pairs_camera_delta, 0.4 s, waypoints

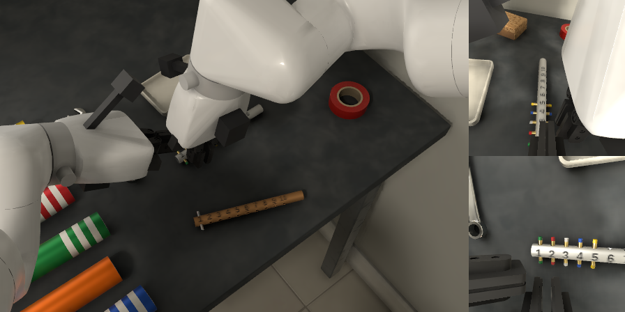R -48 -10 747, -19 57 80, 79 -40 47, 7. L -98 -20 739, 74 -11 66, 59 58 -56, 0. Camera 687, -1 -52 -86

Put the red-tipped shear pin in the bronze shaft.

R: position x=-1 y=+0 z=+14 rotation rx=-0.1 ry=+0.0 rz=+0.0 grip=+1 | L: position x=+0 y=+1 z=+14 rotation rx=+0.1 ry=-0.1 rz=-0.1
